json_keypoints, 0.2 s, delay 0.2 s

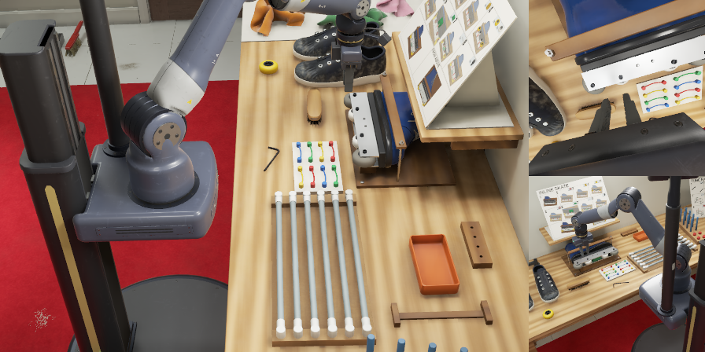R 507 314 150, -1 0 -100, 0 -100 0, 24. Base. Camera 326 -1271 1144, -2 78 -63, 100 0 -4
{"arm": {"points": [508.4, 314.3, 269.7, 507.3, 336.0, 149.6, 507.2, 291.6, 149.8]}, "base": [0.0, 0.0, 0.000]}

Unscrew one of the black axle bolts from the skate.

{"arm": {"points": [512.5, 322.2, 264.0, 518.2, 343.1, 143.9, 504.1, 301.0, 144.1]}}
